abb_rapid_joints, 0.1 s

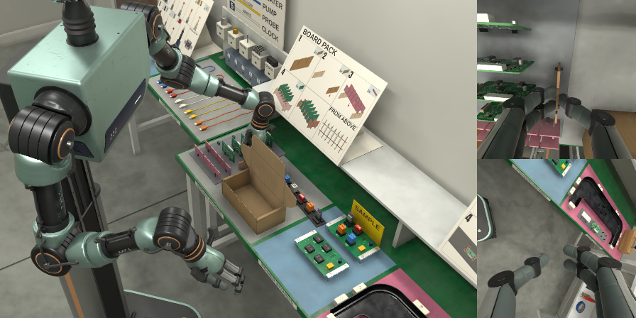R joints -10 6 131 13 -92 9, 440 -216 291, 47 15 -87, 89 -8 46, 20, tips 0 -19 145, 12 18 146, -12 18 146. L joints -3 36 64 43 -78 120, 307 499 41, -18 -11 -98, 73 -68 -6, 0, tips 0 10 146, 12 -7 147, -12 -7 147. Torso joints 909. Base. Camera 656 -916 1341, -20 72 -67, 96 26 0
T_ROB_R: MoveAbsJ [-10.0,5.6,131.2,12.9,-92.3,8.7], vmax, fine, tool0;
T_ROB_R: g_MoveTo 19.7;
T_ROB_R: Set_thumb [0.0,-19.2,145.2];
T_ROB_R: Set_index [11.5,17.6,146.4];
T_ROB_R: Set_middle [-11.5,17.6,146.4];
T_ROB_L: MoveAbsJ [-3.1,36.2,63.9,43.3,-78.2,119.9], vmax, fine, tool0;
T_ROB_L: g_MoveTo 0.0;
T_ROB_L: Set_thumb [0.0,9.7,145.5];
T_ROB_L: Set_index [11.5,-7.0,146.7];
T_ROB_L: Set_middle [-11.5,-6.9,146.9];
Set_torso [909.1];
Set_base [0.0,0.0,0.0];

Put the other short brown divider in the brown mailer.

T_ROB_R: MoveAbsJ [-10.0,5.7,131.2,13.0,-92.3,8.7], vmax, fine, tool0;
T_ROB_R: g_MoveTo 20.4;
T_ROB_R: Set_thumb [0.0,-19.5,145.1];
T_ROB_R: Set_index [11.5,18.1,146.4];
T_ROB_R: Set_middle [-11.5,18.1,146.4];
T_ROB_L: Set_thumb [0.0,-1.0,139.3];
T_ROB_L: Set_index [11.5,2.0,142.6];
T_ROB_L: Set_middle [-11.5,1.8,142.4];
Set_base [0.1,0.0,0.0];
